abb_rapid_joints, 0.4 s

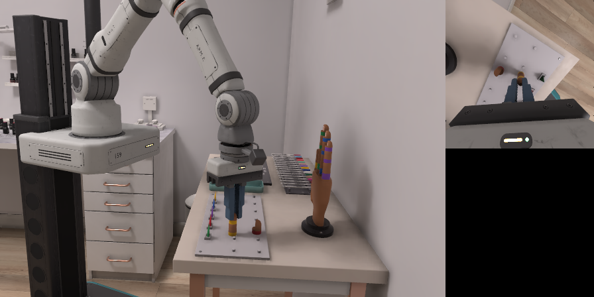R joints 19 46 98 1 36 15, 592 -181 49, 0 1 -100, -56 -83 -1, 10. Torso joints 533. Base. Camera 872 -884 361, -39 89 -22, 91 41 3
MoveAbsJ [19.0,45.8,98.0,0.9,36.2,14.6], vmax, fine, tool0;
g_MoveTo 9.8;
Set_torso [533.3];
Set_base [0.0,0.0,0.0];

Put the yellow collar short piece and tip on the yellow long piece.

MoveAbsJ [18.9,46.1,97.5,0.6,36.1,68.4], vmax, fine, tool0;
g_MoveTo 0.0;
Set_base [0.1,0.0,0.0];
